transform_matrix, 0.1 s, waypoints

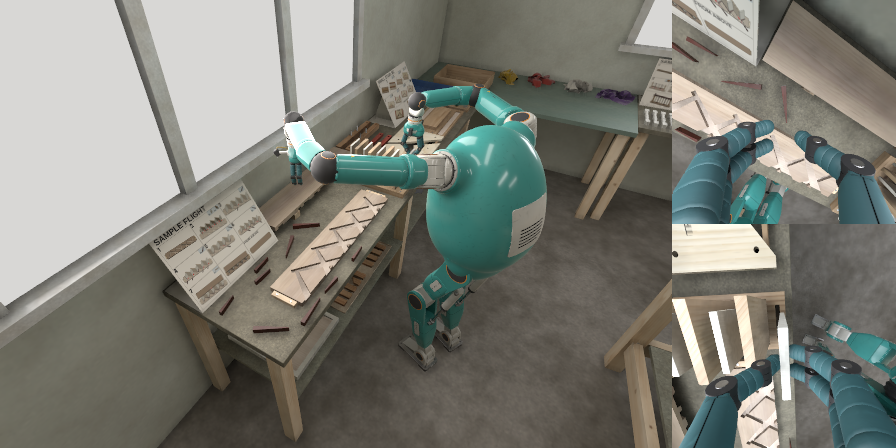R 408 -69 214, -2 -1 -100, -91 -41 2, 4, tips 0 -10 145, 12 11 146, -12 11 146. L 466 474 252, -1 1 -100, 80 -60 -1, 22, tips 0 20 145, 12 -19 146, -12 -19 146. Base. Camera -619 1034 1064, 63 -42 -65, -57 -82 -1
right matrix: 0.414 -0.910 -0.016 0.408 -0.910 -0.414 -0.012 -0.069 0.004 0.020 -1.000 0.214; gripper: 0.004; thumb: 0.000 -0.010 0.145; index: 0.012 0.011 0.146; middle: -0.012 0.011 0.146
left matrix: 0.595 0.804 -0.007 0.466 0.804 -0.595 0.008 0.474 0.002 -0.010 -1.000 0.252; gripper: 0.022; thumb: 0.000 0.020 0.145; index: 0.012 -0.019 0.146; middle: -0.012 -0.019 0.146
base: 0.000 0.000 0.000

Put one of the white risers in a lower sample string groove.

right matrix: 0.410 -0.912 -0.001 0.386 -0.912 -0.410 0.002 -0.033 -0.002 0.000 -1.000 0.219; gripper: 0.000; thumb: 0.000 0.013 0.132; index: 0.012 -0.007 0.138; middle: -0.012 -0.007 0.138
left matrix: 0.601 0.800 -0.002 0.466 0.800 -0.601 0.000 0.474 -0.001 -0.001 -1.000 0.252
